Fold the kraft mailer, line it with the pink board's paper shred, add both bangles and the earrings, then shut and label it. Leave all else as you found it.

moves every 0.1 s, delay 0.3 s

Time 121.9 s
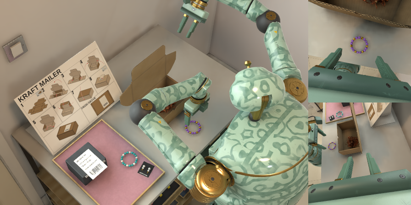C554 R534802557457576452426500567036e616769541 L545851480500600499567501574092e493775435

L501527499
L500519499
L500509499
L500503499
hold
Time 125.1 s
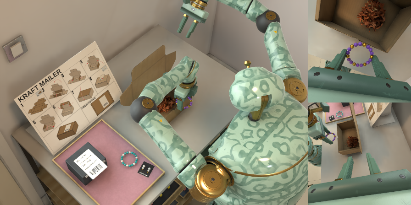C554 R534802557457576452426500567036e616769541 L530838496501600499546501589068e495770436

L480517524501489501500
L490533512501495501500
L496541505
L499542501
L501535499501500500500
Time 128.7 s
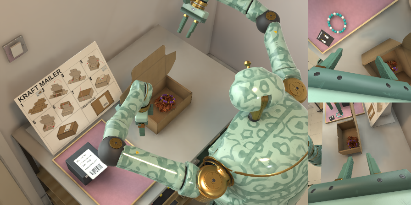C554 R534802557457576452426500567036e616769541 L489837461500600501497499600090e470768392

L486500472499496500500
hold
hold
hold
hold
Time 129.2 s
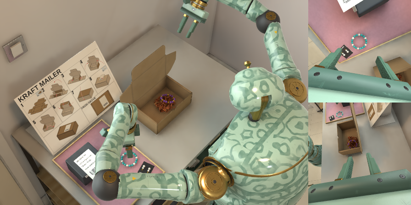C554 R534802557457576452426500567036e616769541 L477837439500600501487499599093e468770368

hold
hold
hold
L500517499
L500534499
L500541500
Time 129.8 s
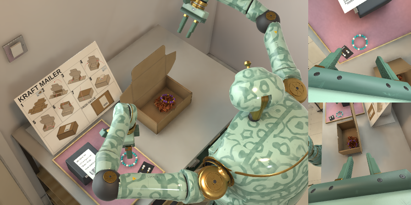C554 R534802557457576452426500567036e616769541 L477837439500600500487500599093e468770368

L500540501
L500537500
L500532500
L501526500
L501519499
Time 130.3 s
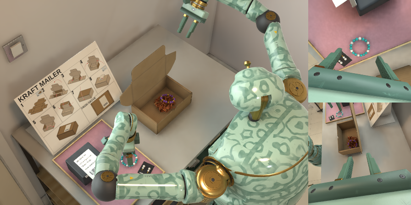C554 R534802557457576452426500567036e616769541 L477856439500600500487500599093e466780372

L500510499
L500504499
hold
hold
L500502499
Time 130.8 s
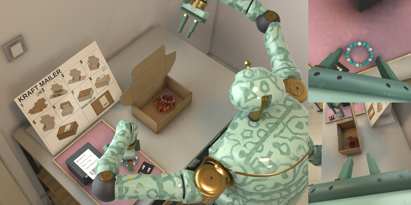C554 R534802557457576452426500567036e616769541 L477865439500600500487500599093e466784373

L500501499500500500471
hold
L500500500500500500503
hold
R500500500
hold
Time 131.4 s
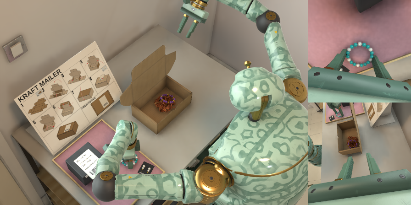C554 R534802557457576452426500567036e615769541 L477865439500600500487500599069e466784373

hold
L500500500500500500486
hold
L500499500
hold
hold
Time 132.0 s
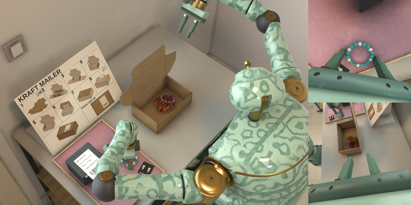C554 R534802557457576452426500567036e616769541 L477865439500600500487500599069e466784373

L501499500500500500493
L501499499500500500504
hold
L500499500
L500499500
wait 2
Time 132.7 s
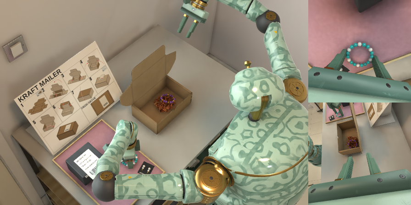C554 R534802557457576452426500567036e616769541 L477865439500600500487500599069e466784373

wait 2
L501492500
L501482500
L500467499
L500453499
L500447500
L501450500
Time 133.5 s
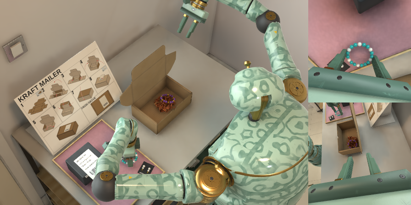C554 R534802557457576452426500567036e616769541 L477857439500600500487500599069e466780371

L501469500
L500489499
hold
hold
L510500520500502500500
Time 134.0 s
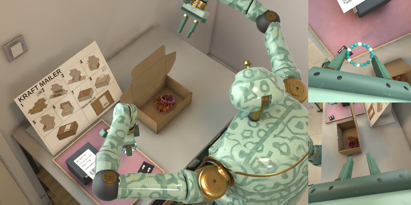C554 R534802557457576452426500567036e616769541 L477837439500600500487500599069e468771368

L520500539500504500500
L524500547500505500500
L525500547501506500500
L524499546501506500500
L524499546501505500500
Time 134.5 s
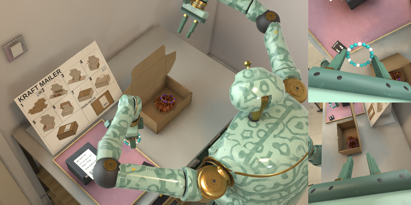C554 R534802557457576452426500567036e616769541 L483838453500600499492501600069e468770384

L524500546501505500500
L524500546501505500500
L524499546501505500500
L524499546501505500500
L524500546501506500500
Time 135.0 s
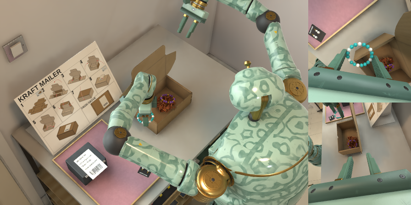C554 R534802557457576452426500567036e616769541 L496838478500600499502501600069e476770411

L523501545501505500500
L519509537502504501500
L514521527502503501500
L507534514501502500500
L502542504
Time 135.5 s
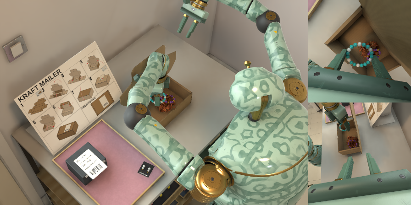C554 R534802557457576452426500567036e616769541 L508839502500600499511501599069e491774433

L500539500
L499528500
L500514499
hold
L500500499
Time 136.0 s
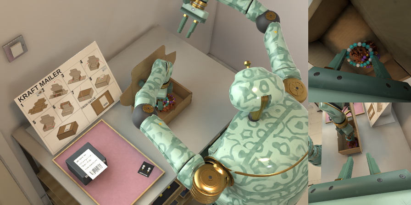C554 R534802557457576452426500567036e615769541 L510858506500600500513500599069e494786438

hold
L500500500500500500515
hold
hold
hold
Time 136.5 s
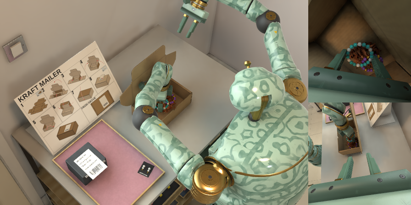C554 R534802557457576452426500567036e616769541 L510859506500600500513500599069e494787438

L500498499
L500493499
L500485500
L500471500
L500458498
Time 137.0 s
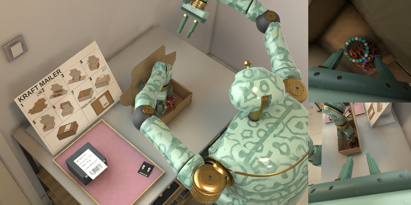C554 R534802557457576452426500567036e616769541 L510858506500600500513500599084e494786438

L499456494500497500500
L498464486500494500497
L494478471500487500500
L492492457499481500500
L490499451499478500500
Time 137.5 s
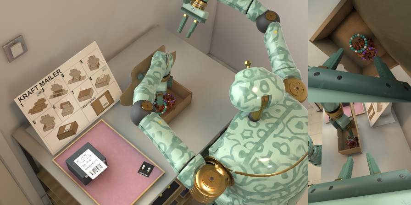C554 R534802557457576452426500567036e615769541 L509839503500600501509499600082e492774433

L490500450500478500497
L490499450500478499500
L490499450499477499500
L490500450498477500500
L490500450499478500496
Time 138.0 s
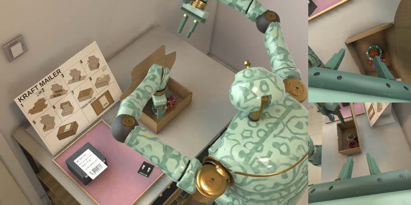C554 R534802557457576452426500567036e616769541 L504837478500600501470499595078e476770412

L490500450499478500500
L490500450499478500500
L490500450499477500500
L490499450499477499496
L490499451499478500500
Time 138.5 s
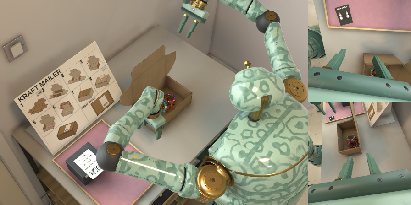C554 R534802557457576452426500567036e615769541 L499837451499600501433499574074e468771386

L491500454499479500500
L495500471499487500500
L498500489
hold
hold
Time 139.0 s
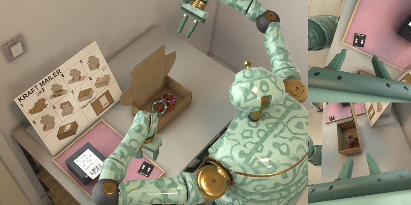C554 R534802557457576452426500567036e616769541 L494836428500600501411499545070e469774360

L500518500
L500535501
L500541502500501500500
L500539502
L500536501
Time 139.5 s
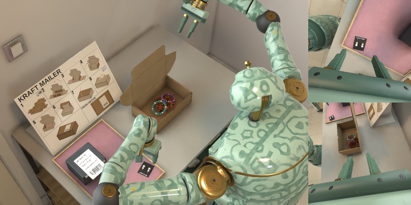C554 R534802557457576452426500567036e616769541 L494844428500600500411500545070e468778362

L501533501
L501527500
L500519500
L500509500
L501503499
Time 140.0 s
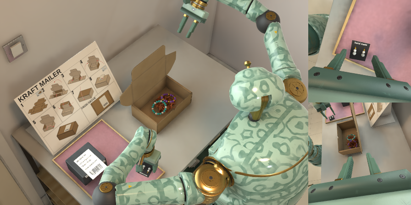C554 R534802557457576452426500567036e616769541 L494864429500600500411500546070e466787366

L501503499500501500500
hold
hold
L500502499500500500500
L500502499500500500476
